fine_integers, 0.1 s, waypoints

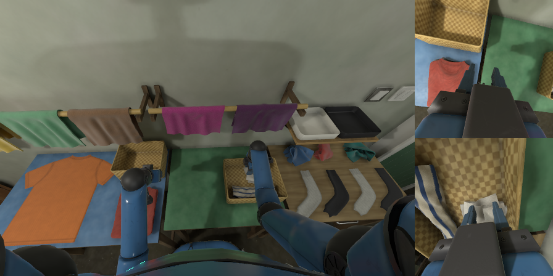R 533 -271 828, 0 0 -100, 100 -3 0, 39. L 441 219 1007, 49 0 -87, 0 -100 0, 40. Base. Head -3 52. Camera 106 -4 1684, 62 -3 -78, -5 -100 0
53288,-27119,82828,-22576,-21827,0,3913,44112,21907,100724,-30341,46,-8006,4020,0,0,0,-526,8998

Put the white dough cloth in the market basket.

53107,-27207,81138,-22667,-21738,1,5413,44150,21979,100688,-30393,-65,-7879,4020,15,-4,-1,-532,8999
